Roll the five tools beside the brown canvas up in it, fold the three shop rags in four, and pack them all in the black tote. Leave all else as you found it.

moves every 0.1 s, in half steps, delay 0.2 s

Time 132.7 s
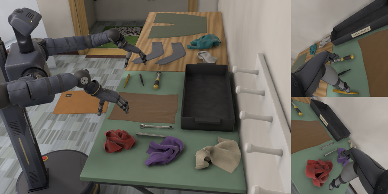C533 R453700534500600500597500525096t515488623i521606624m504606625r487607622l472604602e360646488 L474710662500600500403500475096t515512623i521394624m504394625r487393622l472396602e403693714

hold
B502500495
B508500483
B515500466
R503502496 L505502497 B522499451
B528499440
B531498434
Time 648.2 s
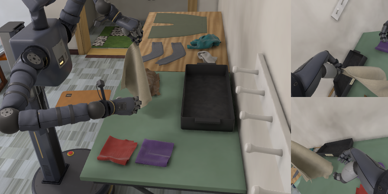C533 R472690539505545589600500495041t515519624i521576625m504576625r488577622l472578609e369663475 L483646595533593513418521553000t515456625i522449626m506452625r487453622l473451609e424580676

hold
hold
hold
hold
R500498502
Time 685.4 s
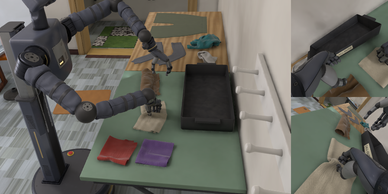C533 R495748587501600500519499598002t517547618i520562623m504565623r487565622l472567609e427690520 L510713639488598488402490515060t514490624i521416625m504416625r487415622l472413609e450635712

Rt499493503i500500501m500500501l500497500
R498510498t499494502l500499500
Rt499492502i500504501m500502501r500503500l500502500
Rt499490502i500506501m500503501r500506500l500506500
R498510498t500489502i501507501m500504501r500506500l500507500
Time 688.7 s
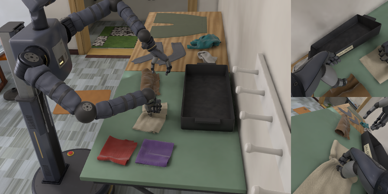C533 R495748587500600500518500598000t515545621i518560624m503559624r487555622l472558609e427690520 L510713641489599488402490515062t515491624i521415625m504415625r487414622l472412609e449635713

R498460502m501491496 L484496548497500495500t500503500i500497500m500497500r500497500
R500458502 L484496548496500497500t500504500i500496500m500496500r500496500l500498499
R501456506498500502500t505527485r500499500 L484496546496500497500l500498499
R502454511 L484496546t500504500i500497500m500496500r500496500l500496499
R503452515 L484496546498500498500
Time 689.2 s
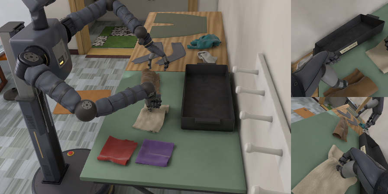C533 R495738587500600500518500598000t515545621i517560625m504558624r487555622l472557609e428687518 L506712653492599485401494515073t515497625i521409625m504409625r487408622l472408608e441637724

R503450517i503478491 L484496546498498498500t500503500i500497500m500497500r500497500l500498499e456524542
R502452519502500500500 L485498544498500498500t500502500
R502454521m501491496l500499500 L487500542498500498500t500503500i500497500m500498500r500498500l500497499
R503454523502500498500t502527484 L488500538498500498500t500502500
R505452526504498499500e514476509 L486498536498500498500t500502500i500498500m500498500r500498500l499496498
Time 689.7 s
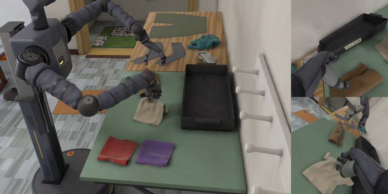C533 R495725592499600499518501598000t519545621i524560625m504558624r487554622l472557609e432682519 L502711665494598483401497515082t515501624i521405626m504405625r487404622l473406607e430641734

R504458529i495479491 L486498536498500498500
R504466531502500500500m500491496 L488500538498500498500t500501500i500499500m500498500r500498499l500498499
R505478536504500499500 L487502540498500498500t500501500
R507486536506500499500i499477491 L487504540496500497500
R505494534506500499500 L487506540
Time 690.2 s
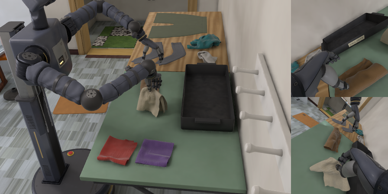C533 R496715600500600502518498598000t518546621i520561625m504557624r487554622l472556609e435677523 L499711675497598482401500515087t515504624i521402625m504402625r487402622l473404606e420644741

R504496531507502497500t503527485r500499500 L490510537498500498500l499498499
R504498528m501492497 L491510531
R503498523502500498500l500499500 L493508523498500500500
Rt504527484i504476490r500499500 L498504512
Rm501491496 L499502504
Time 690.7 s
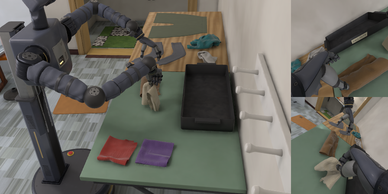C533 R498713609501600507518493598000t516547621i516561626m503556624r487553622l472556609e438677528 L496713685499598480401502515088t515505624i521402625m504402625r487401621l473403606e410648745

R500500498502500500500i504475490
hold
R500500500t503528484l500499500
Rr500499500
hold
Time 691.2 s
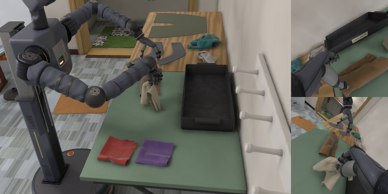C533 R498713609501600508518492598000t519547621i521561626m503555624r487552622l472555609e438677529 L496714686499598479401502515088t515505624i521402625m504402625r487401621l473403606e409648746

Ri499474489
Rt501528483
hold
hold
hold
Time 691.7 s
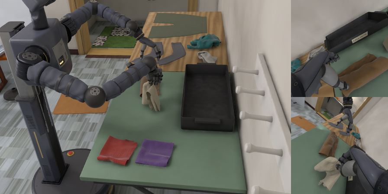C533 R498713609501600508518492598000t518548621i517562626m503554624r487551622l472554609e438677529 L496714686499598479401502515088t515505624i521402625m504402625r487401621l473403606e409648746

hold
hold
hold
hold
hold
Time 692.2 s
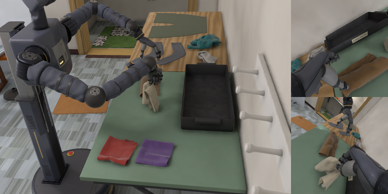C533 R498713609501600508518492598000t518548621i517562626m503554624r487551622l472554609e438677529 L496714686499598479401502515088t515505624i521402625m504402625r487401621l473403606e409648746

hold
hold
hold
hold
hold
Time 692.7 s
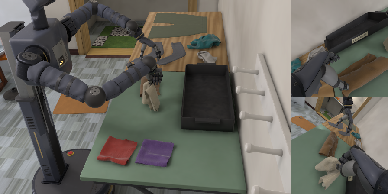C533 R498713609501600508518492598000t518548621i517562626m503554624r487551622l472554609e438677529 L496714686499598479401502515088t515505624i521402625m504402625r487401621l473403606e409648746

hold
hold
hold
hold
hold
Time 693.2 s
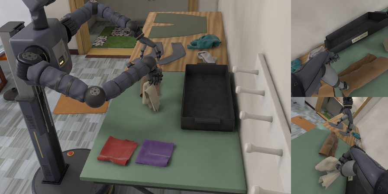C533 R498713609501600508518492598000t518548621i517562626m503554624r487551622l472554609e438677529 L496714686499598479401502515088t515505624i521402625m504402625r487401621l473403606e409648746

hold
hold
hold
R494512499
R487522495502500498500
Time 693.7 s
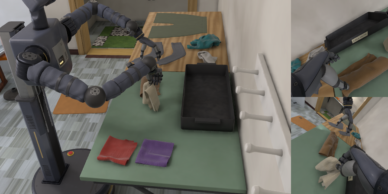C533 R498713609501600508518492598000t518548621i517562626m503554624r487551622l472554609e438677529 L496714686499598479401502515088t515505624i521402625m504402625r487401621l473403606e409648746

R479526492504500499500
R474524488504500499500
R466518487506500499500
R461512483509500498500
R457506479509500498500e467514452
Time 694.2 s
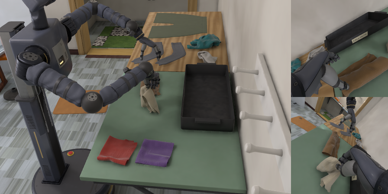C533 R492719607502599512518488598000t518548621i517562626m503554624r487551622l472554609e433683523 L496714686499598479401502515088t515505624i521402625m504402625r487401621l473403606e409648746

R456506474508500500500
R459506473508500500500
R465508472508500500500
R469510471511500498500
R474512468511500498500
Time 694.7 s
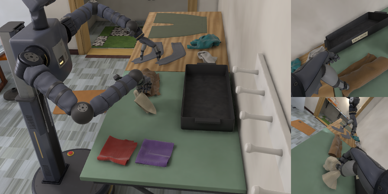C533 R481721601504598519518480596000t518548621i517562626m503554624r487551622l472554609e423687511 L496714686499598479401502515088t515505624i521402625m504402625r487401621l473403606e409648746

R477514464511500498500
R479518463511500498500
R481518463510500500500
R485516466510500500500
R489514473508500500500
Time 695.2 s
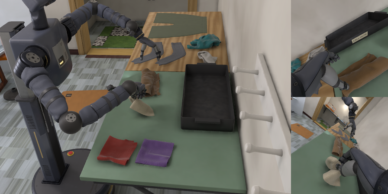C533 R476725593506596528518471594000t518548621i517562626m503554624r487551622l472554609e414691504 L496714686499598479401502515088t515505624i521402625m504402625r487401621l473403606e409648746

R494512480504500499500
R499506487
R499502496
hold
hold
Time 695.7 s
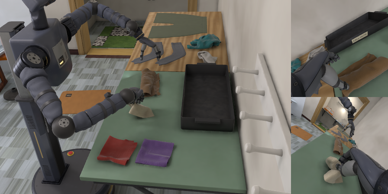C533 R474727587507594533517466593000t518548621i517562626m503554624r487551622l472554609e407693500 L496714686499598479401502515088t515505624i521402625m504402625r487401621l473403606e409648746

hold
R503486496495498503500
R508470493491498506500
R511458488486498507500
R510454482484498509500
R511456478481498510500
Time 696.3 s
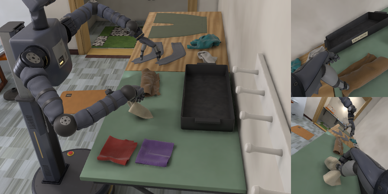C533 R475722586502596527517473595000t518548621i517562626m503554624r487551622l472554609e411689500 L496714686499598479401502515088t515505624i521402625m504402625r487401621l473403606e409648746

R512464474479498512500e533454501
R512470470477500512500
R513476466473500511500
R513480460471500510500
R511482455471500510500
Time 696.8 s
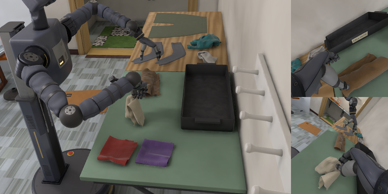C533 R478713578492599507518495598000t518548621i517562626m503554624r487551622l472554609e419678501 L496714686499598479401502515088t515505624i521402625m504402625r487401621l473403606e409649746

R509486455471500512500
R507492457471500512500
R502496462471500510500
R498500469471500510500
R498504473474502509500
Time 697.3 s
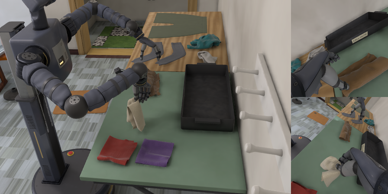C533 R479710566483597483518520596000t518548621i517562626m503554623r487551622l472554609e424671503 L496714686499598479401502515088t515505624i521402625m504402625r487401621l473403606e409649746

R496506479476502507500
R497506483480500506500
R498506489485500505500
R499502494
hold
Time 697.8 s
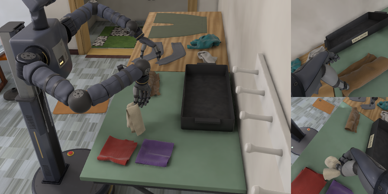C533 R478711559476590463516542589000t518548621i517562626m503553623r487551622l472554609e428666506 L496714686499598479401502515088t515505624i521402625m504402625r487401621l473403606e409649746

hold
hold
hold
hold
hold
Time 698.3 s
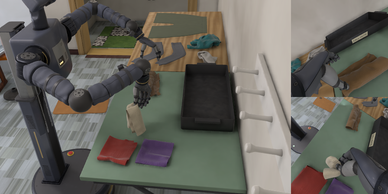C533 R478711558475589461516544589000t518548621i517562626m503553623r487551622l472554609e429666506 L496714686499598479401502515088t515505624i521402625m504402625r487401621l473403606e409649746

hold
hold
hold
hold
R506498511502500498500
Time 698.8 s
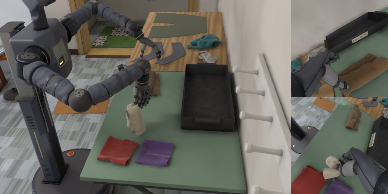C533 R478711558475589461516543589000t518548621i517562626m503553623r487551622l472554609e429666506 L496714686499598479401502515088t515505624i521402625m504402625r487401621l473403606e409649746

R511498525507500497500t501521489i503477492m501495498
R517496536509498494500t500514493i503481494m501497499
R522496541512498492500t498511495i502483494m501498499l500499500
R523494544512500492500t497508496i500485495m501498499r500499500e514498519
R524496542514500493500t496506498i500486496m501499500
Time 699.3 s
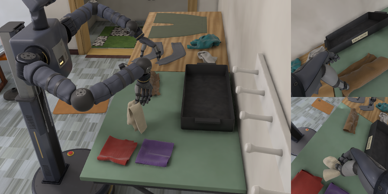C533 R481711564478591466517538591000t520548621i520562627m504554624r487551622l472554609e430667508 L496714686499598479401502515088t515505624i521402625m504402625r487401621l473403606e409649746

R524496542514498493500t496505498i500487496
R524498542512498492500t496504498i500488496
R526498542512498492500t496504498m500499499
R528498543512500492500t496504499i500489497
R530498543511500494500t496504499
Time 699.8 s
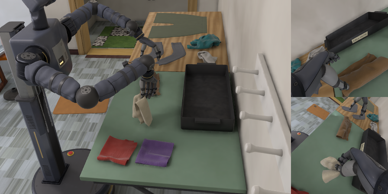C533 R488710576485596476518526595000t520546622i521561627m505554625r487551622l472553609e434668514 L496714686499598479401502515088t515505624i521402625m504402625r487401621l473403606e409649746

R532500543511500494500i500490497
R535502546511500494500t497504499m500499500
R539502549510500492500
R541500549510498492500
R541500549509500494500l501499500
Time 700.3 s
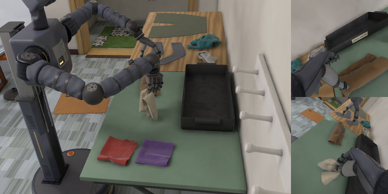C533 R497710589490599487519515597000t518544623i521559626m504555625r487551622l472553609e438670523 L496714686499598479401502515088t515505624i521402625m504402625r487401621l473403606e409649746

R541502548509500494500
R540504543510500492500r500499500l500499500
R535506538510500492500
R528506532509500494500e508496532
R522508523511500494500
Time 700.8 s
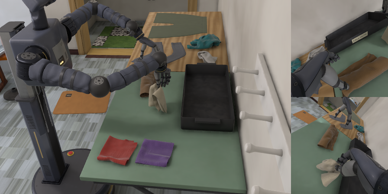C533 R510711603497600497519504598000t518544623i522558626m504555625r487550622l472552609e443670539 L496714686499598479401502515088t515505624i521402625m504402625r487401621l473403606e409649746

R514510513511500494500
R497522505511500494500
R484532497513500495500
R471536490513500497500
R466534487513500499500
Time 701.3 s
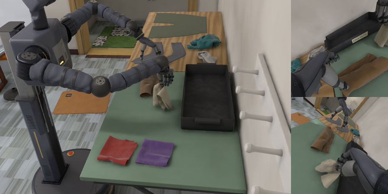C533 R512715607501600506519494598000t518544623i522558626m504555625r487550622l472552609e443672541 L496714686499598479401502515088t515505624i521402625m504402625r487401621l473403606e409649746

R461530482513500499500
R460526477513500499500
R457522472513500499500
R457520471513500499500
R457522471511500498500
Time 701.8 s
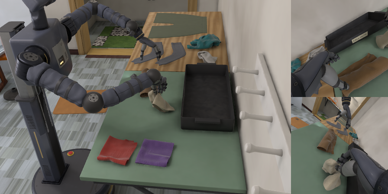C533 R501724602504598519518481596000t517544623i522558626m504555625r487550622l472552609e433686526 L496714686499598479401502515088t515505624i521402625m504402625r487401621l473403606e409649746

R459522473511500498500
R459524473511498498500e458524458
R459524473513498499500e457522460
R461524473513500499500
R460524475511500498500
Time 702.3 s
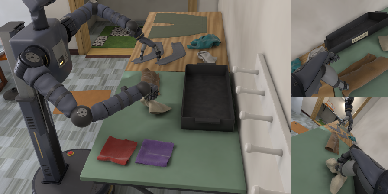C533 R490730595506595529517470594000t517544623i521558626m504555625r487550622l472552609e421694514 L496714686499598479401502515088t515505624i521402625m504402625r487401621l473403606e409649746

R460524477511500498500
R458524477511500498500
R457524479508500500500
R457522481508500500500
R458520485508500500500
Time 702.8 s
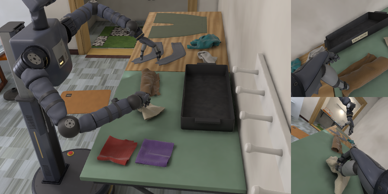C533 R480735590508592538517462591000t517544623i521558626m504555625r487550622l472552609e410699507 L496714686499598479401502515088t515505624i521402625m504402625r487401621l473403606e409649746

R462518486506500499500
R470514489504500499500
R479510494
R489506496502498500500
hold
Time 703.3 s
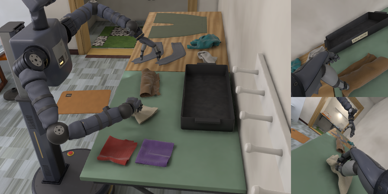C533 R470740586508590543517456588000t517544623i521558626m504555625r487550622l472552609e399703502 L496714686499598479401502515088t515505624i521402625m504402625r487401621l473403606e409649746

hold
hold
R495508493504506499500
R488516487511514498500
R485518483513516497500
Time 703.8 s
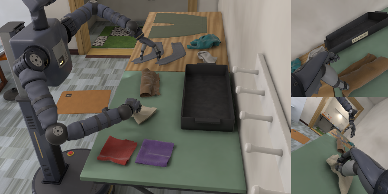C533 R469741585509589544517455587000t517544623i521558626m504555625r487550622l472552609e397704502 L496714686499598479401502515088t515505624i521402625m504402625r487401621l473403606e409649746

R487516483513514497500
R492510490
R498504498
hold
hold
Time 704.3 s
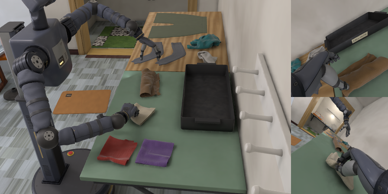C533 R467744582515585550524447581000t517544623i521558626m504555625r487550622l472552609e388707500 L496714686499598479401502515088t515505624i521402625m504402625r487401621l473403606e409649746

hold
R498500500r500501500l500501500
Rt498500499i499495498m500501499r500504500l500504500
R498500500500500498500t498491501i499502499m500506500r500511500l500510501
R496500497i500501499m500503500r500508500l500507500
R497498495t499484501i500510500m500510501r500511500l500510500
R497496493t500494500i500504500m500503500r500504500l500505500
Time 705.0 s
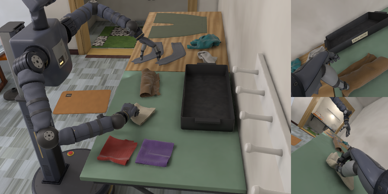C533 R467744582515585551524447581001t516541624i521557625m504557625r487554622l472556609e388707500 L496714686499598479401502515088t515505624i521402625m504402625r487401621l473403606e409649746

R496494491t500491500i500508500m500508500r500509500l500509500
R492492488t500498500i500502500m500503500r500504500l500504500
R491486486t500495500i500505500m500505500r500506500l500506500
R489480483m500503500
R491478486500502502500t500497500i500503500m500503500r500503500l500503500e492478480
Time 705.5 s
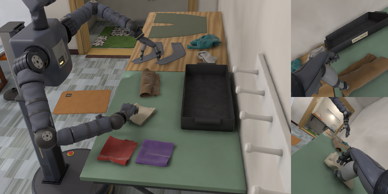C533 R466743580516585551524447581025t515527624i521567625m504567625r487567622l472569609e386706499 L496714686499598479401502515088t515505624i521402625m504402625r487401621l473403606e409649746

R492476488498504502500t500498500i500502500m500502500r500502500l500502500
R494474491498504502500
R495476493498502502500t500498500i500501500m500501500r500501500
R497478495498502502500t500499500m500501500l500501500
R496482497498502500500
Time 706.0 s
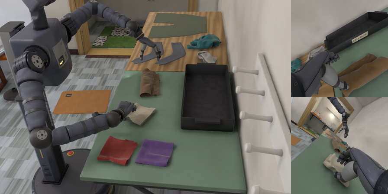C533 R463737577516586549527449582032t515523624i521571625m504570625r487571622l472573609e384700493 L496714686499598479401502515088t515505624i521402625m504402625r487401621l473403606e409648746

hold
hold
R500500500
hold
R502496502498502502500t500497500i500503500m500503500r500503500l500503500
R505478507495510505500
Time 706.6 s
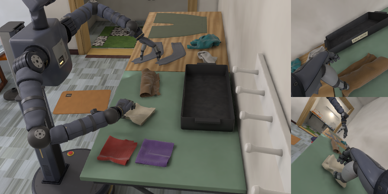C533 R463734576517586548527450582034t515523624i521571625m504571625r487572622l472574609e384698492 L496714686499598479401502515088t515505624i521402625m504402625r487401621l473403606e409648746

R508456510490520510500t500496500i500504500m500503500r500504500l500504500
R509446514487524512500t500496500i500503500m500503500r500503500l500503500
R509444514487526512500t500496500i500503500m500503500r500503500l500503500
R509444514489526512500t500496500i500504500m500504500r500504500l500504500
R509448514490524510500
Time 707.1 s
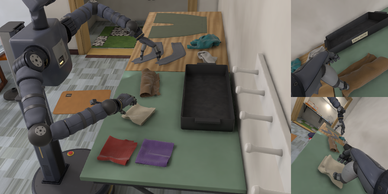C533 R464726578516590540540457581042t515518624i521575625m504575625r487576622l472578609e387692489 L496714686499598479401502515088t515505624i521402625m504402625r487401621l473403606e409648746

R506466509494516507500
R504488503
hold
hold
hold
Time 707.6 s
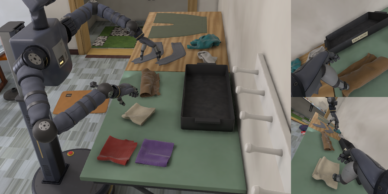C533 R466716580515594530556466576049t514515624i521579625m504579625r487580622l472582609e393688488 L496714686499598479401502515088t515505624i521402625m504402625r487401621l473403606e409648746

hold
hold
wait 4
R505496515500506502500t501498500i500501500m500502500r500501500l500501500
R509494533497514504500t501496500i500503500m500504500r500503500l500503500 L498500500
R516492550497520505500i500504500r500504500l500503500 L498502502
